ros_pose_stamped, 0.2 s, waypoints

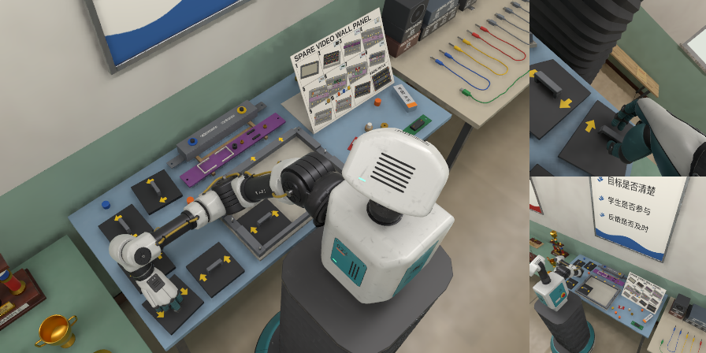R 359 -346 47, 0 0 -100, -12 99 0, 26, tips 15 26 125, 24 67 125, 6 68 125, -10 40 66, -22 39 59. Base. Camera 472 205 1367, -37 -43 -82, -76 65 -1
pose: {position: {x: 0.3587, y: -0.3456, z: 0.0468}, orientation: {x: -0.060, y: 0.998, z: 0.000, w: 0.001}}
gripper: {position: 0.0259}
thumb: {thumb_x: 0.0152, thumb_y: 0.0262, thumb_z: 0.1247}
index: {index_x: 0.0237, index_y: 0.0668, index_z: 0.1251}
middle: {middle_x: 0.0064, middle_y: 0.0676, middle_z: 0.1253}
ring: {ring_x: -0.0097, ring_y: 0.0402, ring_z: 0.0658}
little: {little_x: -0.0217, little_y: 0.0390, little_z: 0.0593}
base: {forward: 0.0000, left: 0.0000, turn_left: 0.000}

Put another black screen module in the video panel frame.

pose: {position: {x: 0.3584, y: -0.3460, z: 0.0398}, orientation: {x: -0.060, y: 0.998, z: -0.001, w: 0.001}}
gripper: {position: 0.0263}
thumb: {thumb_x: 0.0152, thumb_y: 0.0264, thumb_z: 0.1247}
index: {index_x: 0.0237, index_y: 0.0669, index_z: 0.1250}
middle: {middle_x: 0.0063, middle_y: 0.0680, middle_z: 0.1253}
ring: {ring_x: -0.0097, ring_y: 0.0402, ring_z: 0.0659}
little: {little_x: -0.0213, little_y: 0.0389, little_z: 0.0587}
base: {forward: 0.0001, left: 0.0000, turn_left: 0.000}
